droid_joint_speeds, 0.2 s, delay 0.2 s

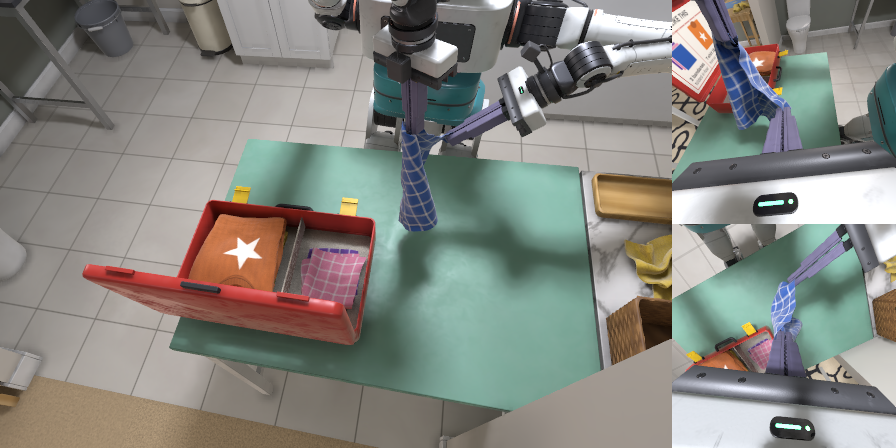R joints 145 -2 -119 61 -29 92 80, 440 35 356, 5 9 -99, 47 88 10, 2. L joints 121 80 -101 138 121 -47 -20, 353 106 245, 27 -76 -59, -95 -30 -6, 2. Torso joints 284. Base. Camera 979 109 932, -46 -23 -86, -29 95 -9

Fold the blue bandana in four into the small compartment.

[-0.03, 0.22, 0.03, 0.32, 0.02, -0.25, 0.00, 0.97, 0.22, -0.19, 0.21, -0.37, 0.28, -0.80, -0.03, 1.00, 0.000, 0.000, 0.000, 0.00]
